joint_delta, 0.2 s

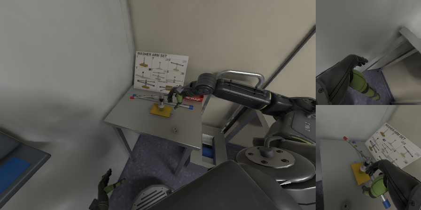R joints 44 78 -43 128 62 -62 53, 434 -281 1006, 4 19 -98, 100 1 5, 39, tips 15 20 124, 24 74 125, 7 74 125, -10 40 66, -22 39 59. L joints -32 12 -12 96 6 -1 83, 320 130 686, 51 -76 -41, -75 -62 23, 96, tips 15 12 123, 21 -106 124, 4 -106 125, -13 -107 122, -28 -104 102. Torso joints 444. Base. Head -24 45. Camera 94 -35 1415, 64 -29 -71, -41 -91 0

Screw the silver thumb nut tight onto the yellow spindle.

R466533482522511558420501t500499500i500500500m500500500r500500500l500500500 B500500500 E500500
